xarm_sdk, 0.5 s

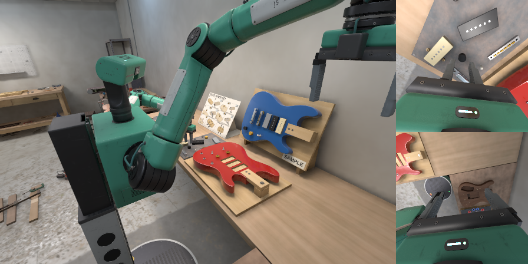R 387 -567 543, 0 0 -100, 0 -100 0, 110. L 469 338 58, 0 0 -100, 47 -88 0, 35. Base. Camera -19 -737 655, 42 81 -41, 87 -49 -6
right.set_servo_cartesian([387.1, -567.4, 543.2, 180.0, 0.1, 0.0])
right.set_gripper_position(850)
left.set_servo_cartesian([468.7, 337.7, 57.8, 179.9, 0.0, 28.3])
left.set_gripper_position(268)
base.move(0.0, 0.0, 0.0)

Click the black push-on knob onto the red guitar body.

right.set_servo_cartesian([387.0, -567.2, 543.3, 180.0, 0.1, 0.0])
left.set_servo_cartesian([468.9, 336.7, 43.1, 179.9, 0.1, 28.7])
base.move(-0.1, 0.0, 0.0)
